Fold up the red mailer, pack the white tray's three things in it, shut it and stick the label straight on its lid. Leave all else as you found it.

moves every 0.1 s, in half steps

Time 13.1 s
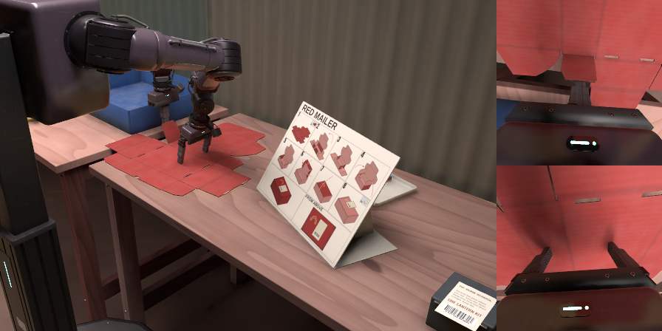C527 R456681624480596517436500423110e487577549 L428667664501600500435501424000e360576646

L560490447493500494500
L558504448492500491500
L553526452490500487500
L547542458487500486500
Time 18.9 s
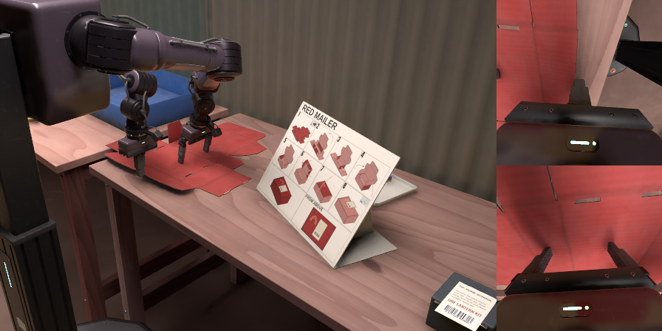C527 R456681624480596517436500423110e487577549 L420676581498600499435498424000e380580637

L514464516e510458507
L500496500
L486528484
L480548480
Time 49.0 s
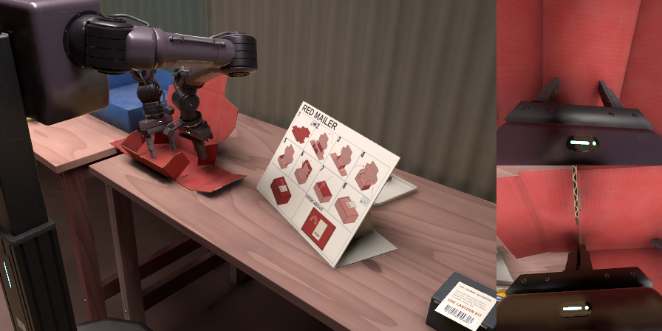C527 R466671601518596520426500567003e497571537 L430681629519597482430500428076e355572647

hold
hold
R497520499501498497500 L495474498502496499474
R495524498506498493500 L490430493502500499500
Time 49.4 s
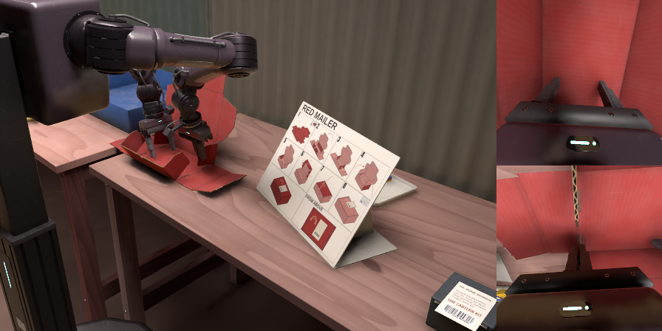C527 R466672602519596521426500567003e497571537 L429679629518597482431500428076e354571648

R492524491506498493506 L484400488502504499500e461446511
R492522486504498494500e495524498 L467398484501504502500e459444505
R492524486e497528493 L449416488505502507500e459452507
R493524488e496526495 L436440498513500514500
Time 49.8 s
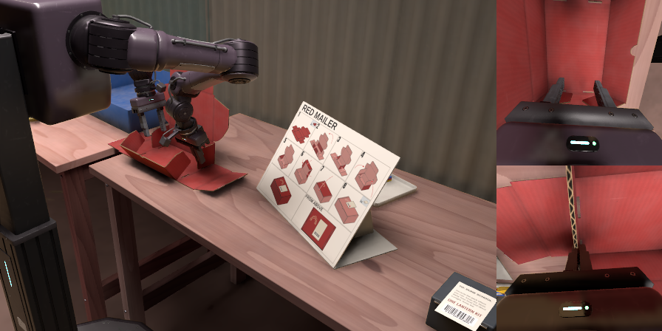C527 R465674601524593527425500567003e497575536 L423659627517597484429501429050e344560650

R493520490 L432472508520500520500
R497516493 L439498516521500523500
L458506514517500519500
L476504506512502512500
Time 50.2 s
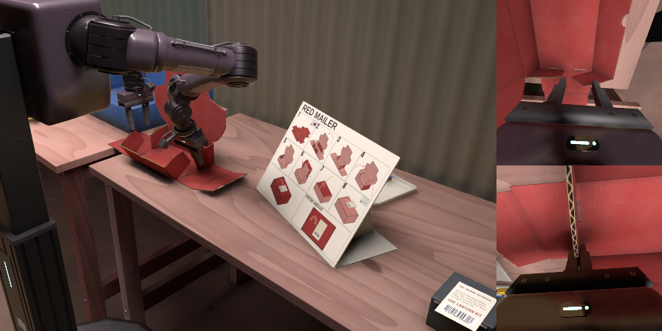C527 R464676600524593527425500567003e497577535 L410656630503600498429501429050e344556650

L489500500
L497500499501500502500
hold
hold
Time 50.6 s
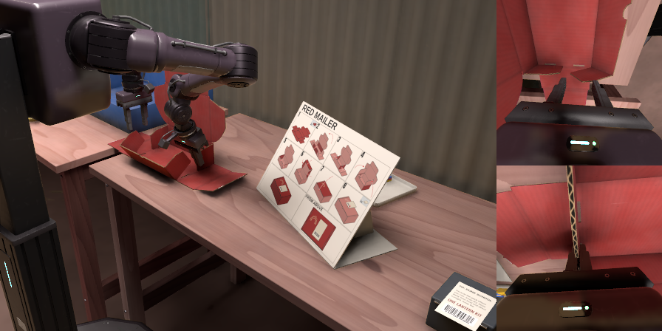C527 R464676600524593527425500566003e496577535 L409656630500600500429501430050e345556650

L497510497500496500500
L497520497498494501500
L501520502499494503500
L505516507
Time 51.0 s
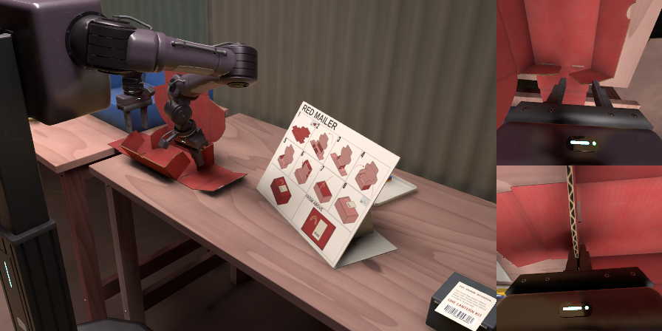C527 R464676600524593527425500566003e496577535 L408659630499600500431499427050e346558650

L512512512
R500510496496500502506 L515514515
L516516517
L516516517
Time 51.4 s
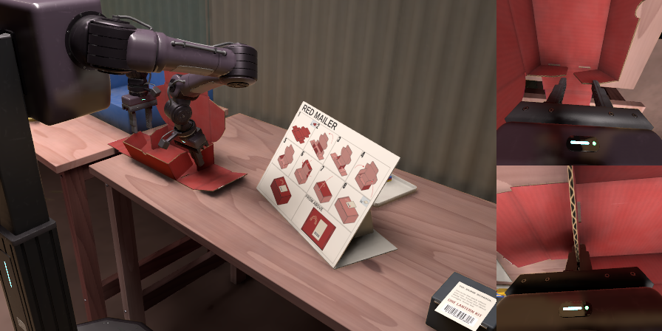C527 R464676600524593527425500566003e496577535 L412660634499600500432499427049e349558649

L514518516e520504500
L513520514
L512522512
L508524509
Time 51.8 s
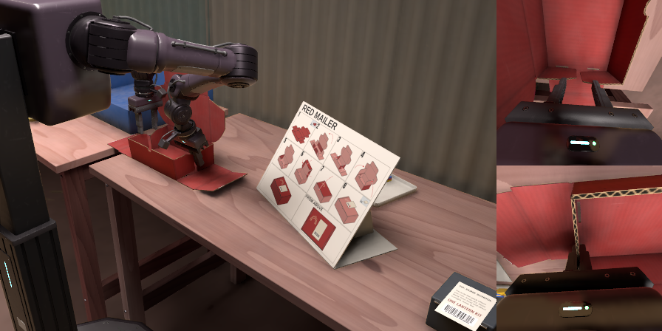C527 R464676600524593527425500566003e496577535 L416663638499600499432499427050e352559649

L504524505
L502528505
L502530505
L502528505505498496500
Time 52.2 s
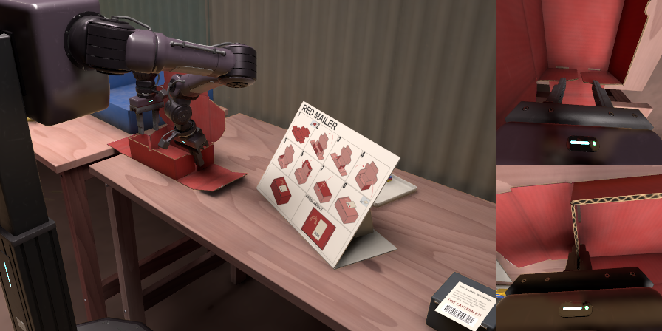C527 R464676600524593527425500566002e496577535 L416664638497600498431496427051e354559649

hold
hold
L502528505507498495494
hold
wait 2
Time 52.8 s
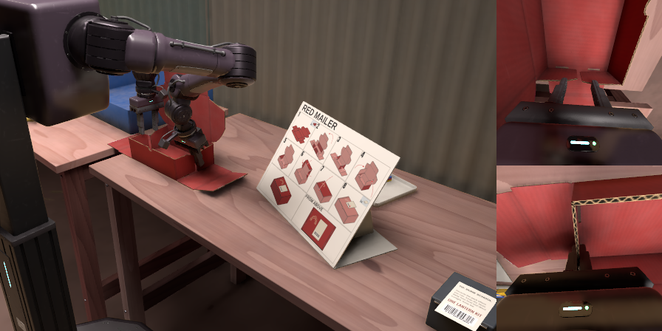C527 R464676600524593526425500567003e496577535 L416664638497600498432497427046e354560649

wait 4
L504526505
hold
hold
hold
R501500502500500500500
hold
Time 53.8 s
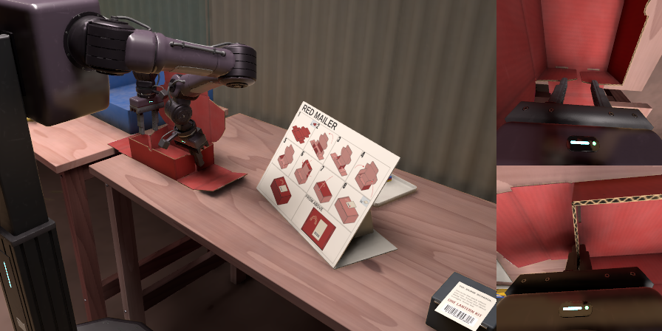C527 R464676600524593526425500567002e496577535 L416664638497600498432496427046e354560649

hold
L504526505
R501502502500500500510
hold
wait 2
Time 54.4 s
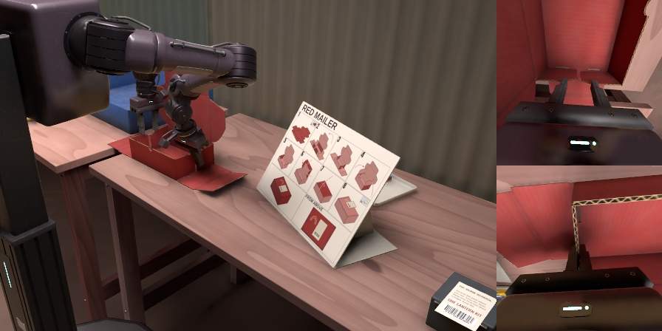C527 R464676600523594526425500567002e496577535 L416664638497600498432497427045e354560649

hold
hold
R499486498496500502500
R501452497491502508500
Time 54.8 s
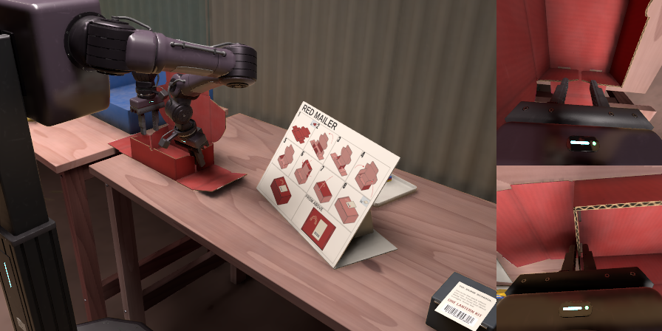C527 R464675600523594525425500567012e496577535 L417664639500600501432500427042e354560649

R506426493486502513500
R515422485485502515500e515454485 L498524501498500501500
R528438470484504514500
R545470449487502510500
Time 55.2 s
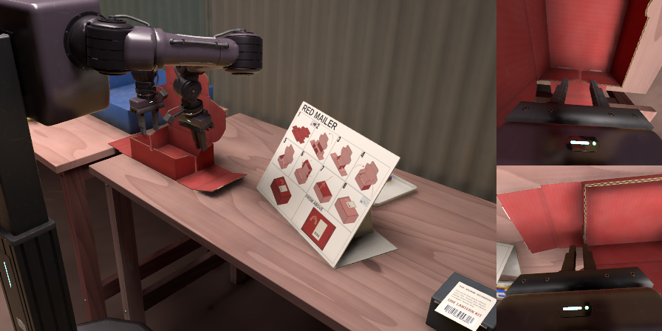C527 R468659596514598515427500568012e500568531 L417664639500600500432501427042e353560649

R558498433489500509500
R564514426491500510500
R562520427491500508500
R561528430491500508500e510498432
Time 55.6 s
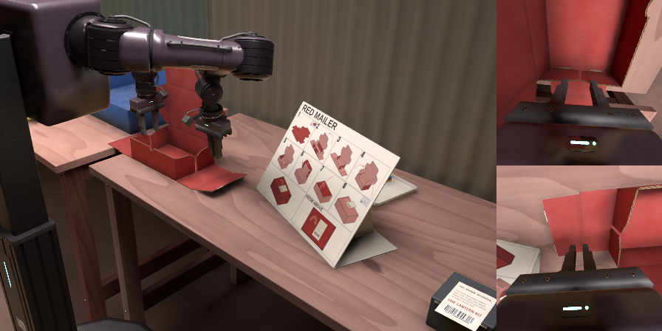C527 R481661581507599508427500568012e505567513 L417664639500600501432501427042e353560649

R559534435491500508500e506496440
R557534440492500508500
R549532448493500505500
R532524464495500502500
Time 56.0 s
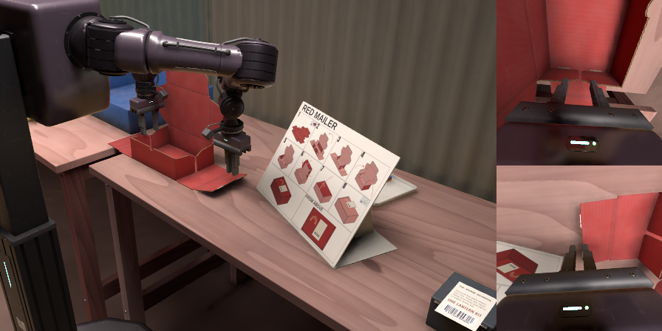C527 R492667568501600502427499568012e506567501 L417664639500600501432501427042e353560649

R516512482496500502500
R507504495
hold
hold
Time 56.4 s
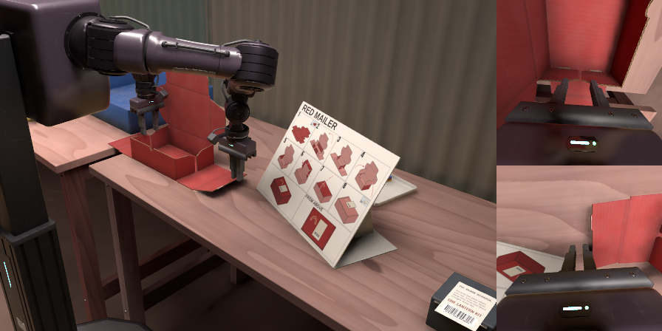C527 R495670564500600500427500568012e506568499 L417664639500600501432501427042e353560649

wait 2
R500500504
R499500507
R497500508
hold
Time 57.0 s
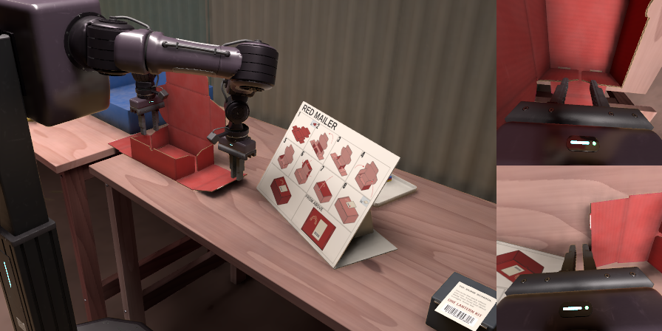C527 R495670565500600500427500568012e506568500 L417664639500600501432501427042e353560649

hold
hold
R498516501500500500487
R498532501
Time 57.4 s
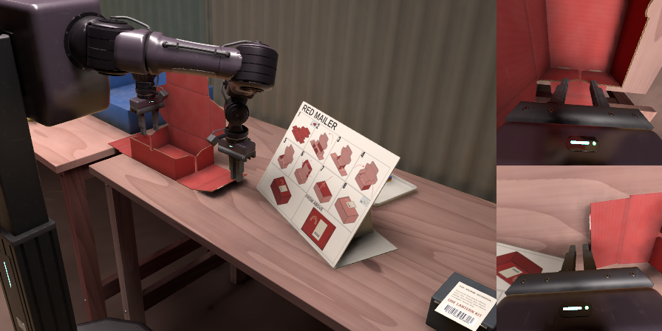C527 R495672565500600500427500568012e506568501 L417664639500600501432501427042e353560649

R498540501498502501500
R496538502
R493534505
R489530509
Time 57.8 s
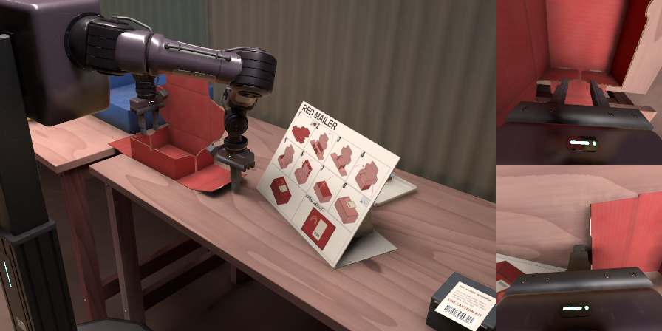C527 R494680566500600500427500569000e505572503 L417664639500600501432501427042e353560649

R486516513e499504518
R486500513501500502500
R487482515507500506500
R488472512512500512500
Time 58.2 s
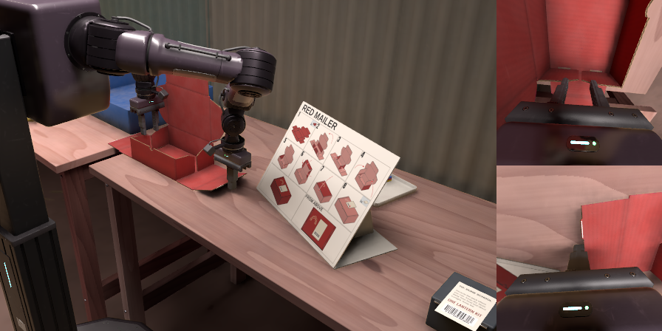C527 R491679568497600503427495569000e505572505 L417664639500600500432501427042e353560649

R490468511518500521500
R490470511521500523500
R489476514524500524500
R485482515524500524500
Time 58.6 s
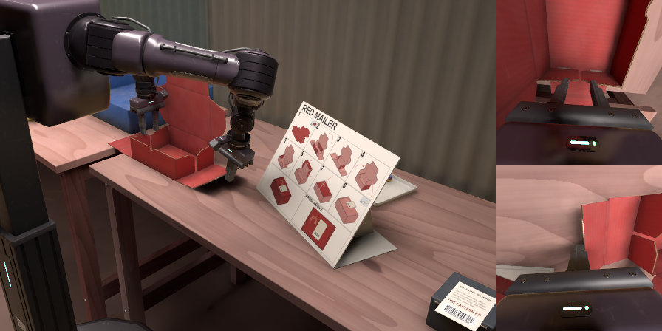C527 R489673570479596519430472566000e505571494 L417664639500600501432501427042e353560649

R483484516524500524500
R482486519524500524500
R482488519525500526500
R480486520525500526500
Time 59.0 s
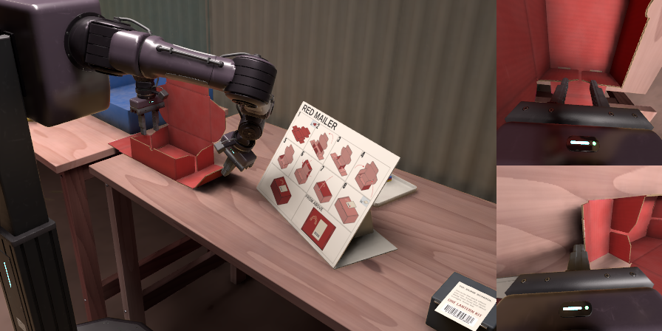C527 R485670574461585536438447558000e504571486 L417664638500600501432501427042e353560649

R482488519524500524500
R482490519522500525500e496504491
R482488519522500525500
R482492519521500523500
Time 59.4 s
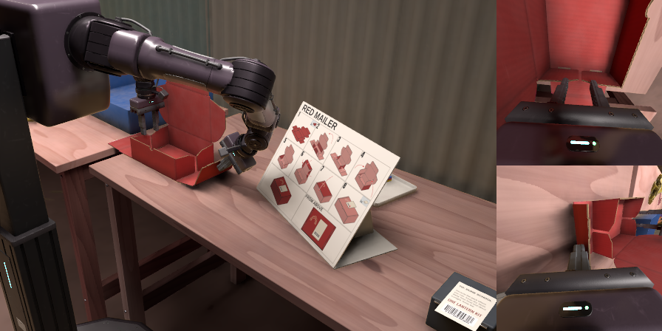C527 R482667577447569550450427547000e503573483 L417664638500600501432501427042e353560649

R483518516515500513500
R485546515
R485558515
R484554514
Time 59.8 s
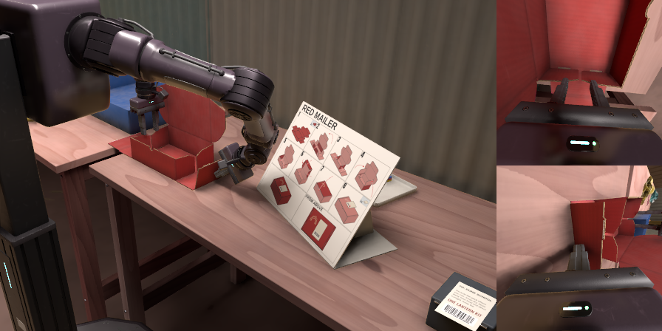C527 R479676580444564553453423544000e502578487 L417664638500600501432501427042e353560649

R482518514497500497500
R482482514494500496500
R477460521492500492500
R471452528489500490500
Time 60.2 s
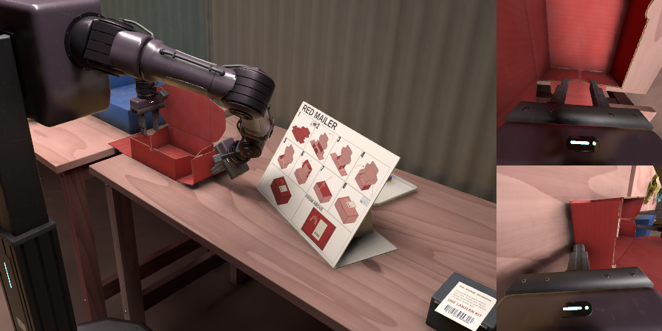C527 R477673582446567551451426546000e503578487 L417664638500600501432501427042e353560649

R466454532487500486500e509476516
R463460536487500486500
R462468537485500487500
R460476539485500487500
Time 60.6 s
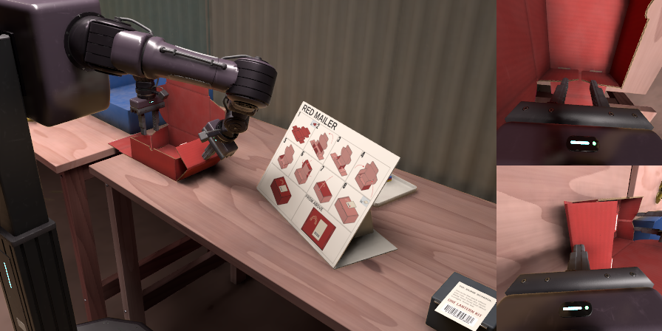C527 R469663589454578543444437554000e504574492 L417664638500600501432501427042e353560649

R466486532489500490500
R476496524492498492500
R485504515496498495500
hold
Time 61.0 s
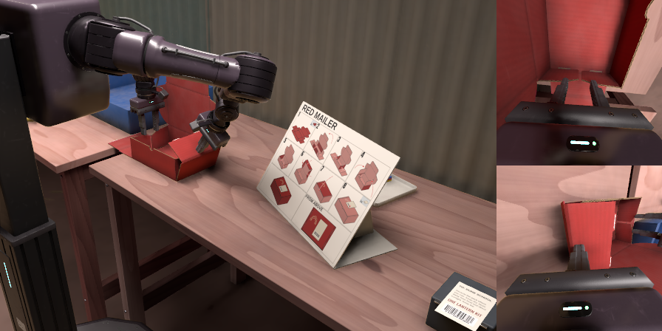C527 R465660593457581540441441556000e505574498 L417664638500600501432501427042e353560649

hold
hold
R499500503500500500500
hold
hold
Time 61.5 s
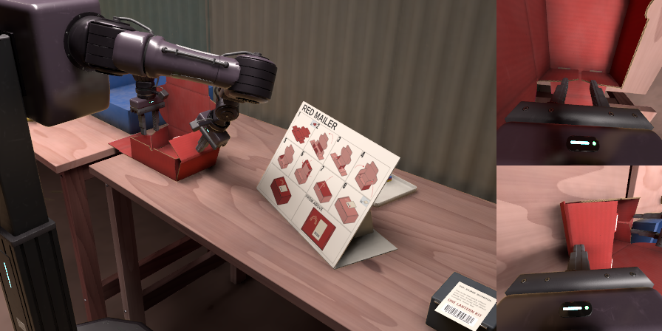C527 R465660593456580540442441555000e505574498 L417664638500600500432501427042e353560649

hold
R499500503500500500500
hold
hold
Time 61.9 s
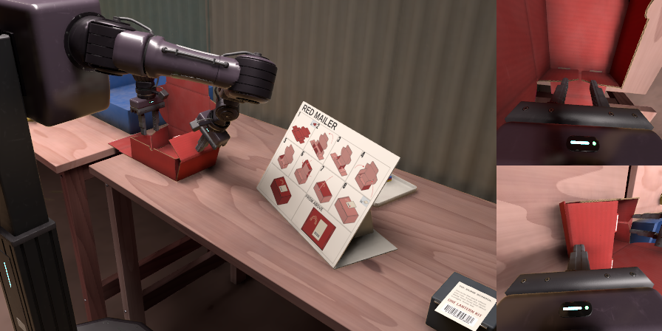C527 R464659593456580541442440555000e505574498 L417664638500600500432501427042e353560649

hold
hold
R499500503500500500500
hold
hold
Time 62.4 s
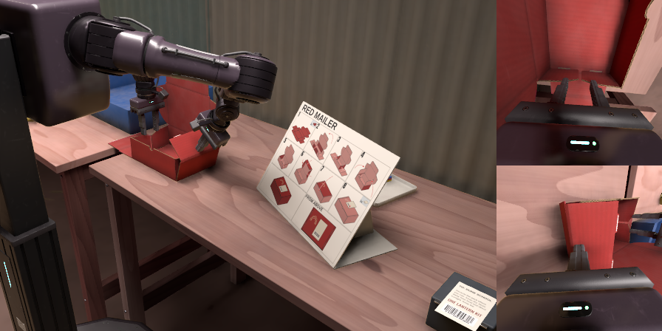C527 R465659593456580541442440555000e505574497 L417664638500600500432501427042e353560649

hold
R499502503500500500540
R499502503500500500540
R499502503500500500540
R499502503500500500540
R499502503497500499540
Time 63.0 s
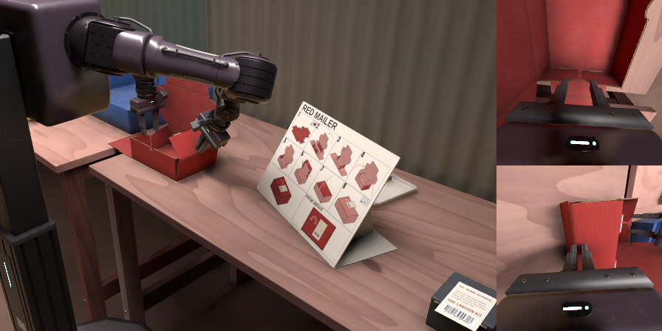C527 R465660593456580541442440555016e505574497 L417664638500600500432501427042e353560649

R497500503497500499540
R497500503500500500540
R497500503500500500530
R499500503500500500500
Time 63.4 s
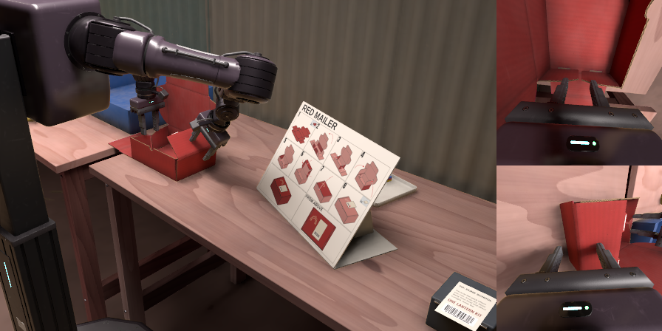C527 R464659593456580540442440555067e505574497 L417664638500600500432501427042e353560649

hold
R494504507495500493500
R483512516483500481500 L495528502
R473516527475500474500
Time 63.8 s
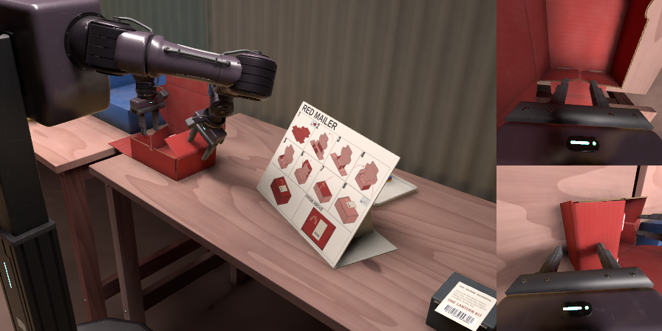C527 R462661595463587534437450559068e505574502 L417664638500600501432501427041e353560649

R468512532472500471500
R472508530474500470500 L495528502
R478512525480500469500
R491522519485502467500e474492586
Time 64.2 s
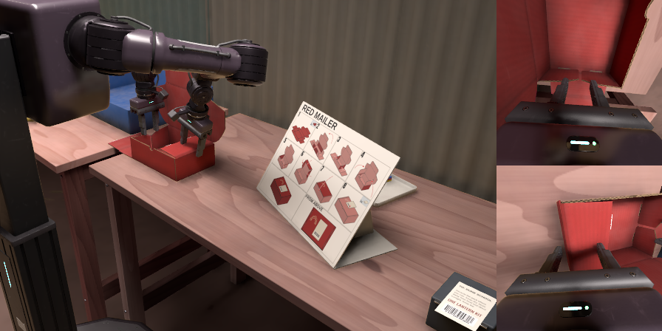C527 R457663601485597519429476566067e502573524 L417664638501600500432501427041e353560649

R506528513493502464500
R518530512499504463500
R528534509504504463500
R534536509509504466500
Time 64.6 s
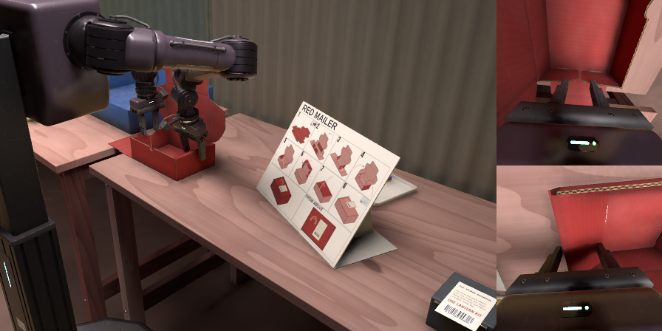C527 R461670603512597519426495568068e497573536 L417664638501600500432501427041e353560649

R542542512517504469500
R541542515518502472500
R530530509513502481500e498528490
R518516505509502490500e502526484
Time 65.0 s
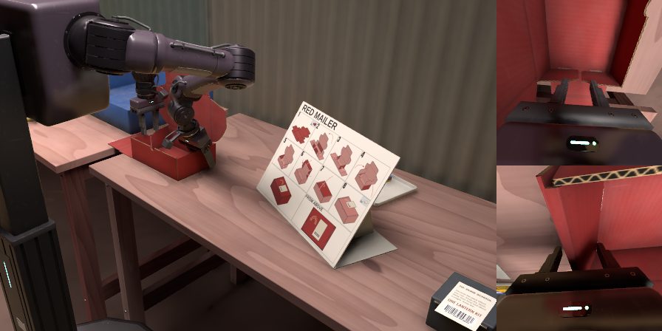C527 R468677605528591530427500569068e496578536 L417664639501600500432501427042e353560649

Re502512490
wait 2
R501502502500500500460
R501502502500500500460
R500502500500500500460
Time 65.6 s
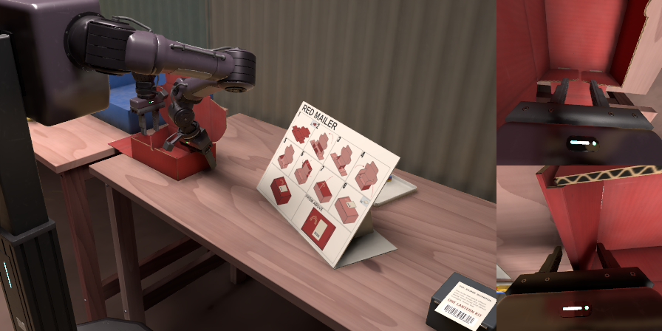C527 R469677605529591531427500569068e496580535 L417664639501600500432501427042e353560649

hold
R500502500498500501460
R500500500498500501463
hold
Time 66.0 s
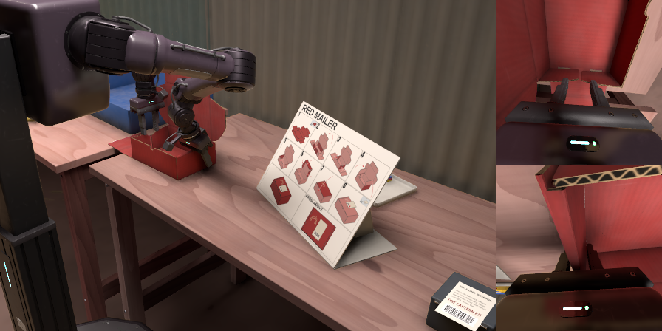C527 R468677605528591531427499569021e496580535 L417664639501600500432501427042e353560649

R504500498499500498500
hold
R504498498
Re501508493
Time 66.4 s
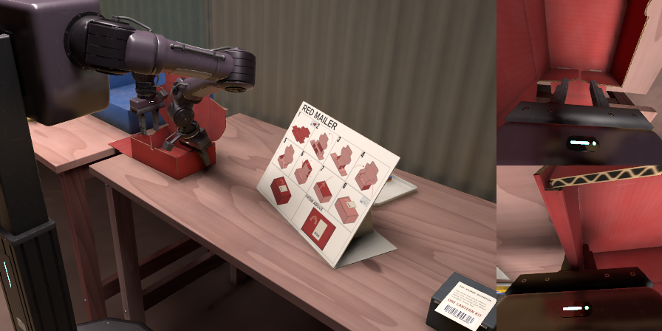C527 R468677605528591531427500569014e496580535 L417664639501600500432501427041e353560649

R502496499
R502494499e500512491
R502494499 L497528499
R502494499
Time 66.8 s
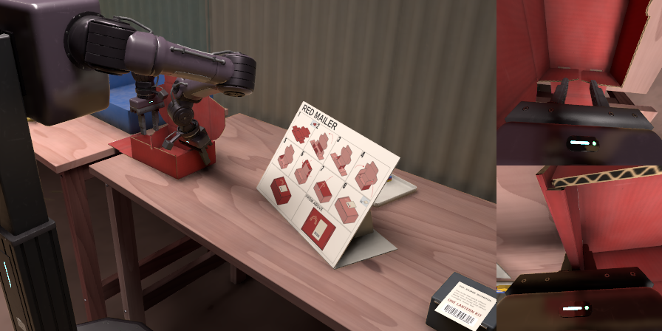C527 R468677605529591530427500569013e496582533 L417664639501600500432501427041e353560649

R502494499
R502494499
hold
hold
